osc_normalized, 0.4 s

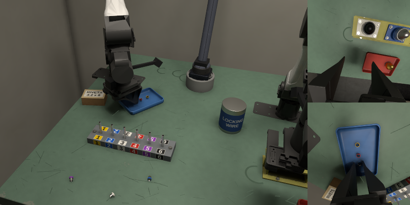R 199 -167 21, -2 -1 -100, 44 90 -2, 21. L 397 295 120, -4 -1 -100, -5 100 -1, 75. Camera 899 188 577, -75 -31 -59, -38 92 0

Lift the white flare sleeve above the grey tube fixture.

[0.247, 0.086, 0.252, 0.009, -0.052, -0.004, 0.44, -0.004, -0.026, -0.008, -0.013, -0.017, 0.017, -0.82]
